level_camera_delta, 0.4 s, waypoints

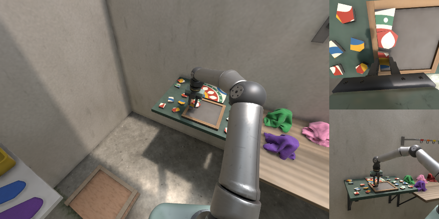R 184 599 666, 0 100 0, 89 0 -45, 28. Camera 664, 0 70 72, 100 0 0

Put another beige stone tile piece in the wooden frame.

R499501501500506500494
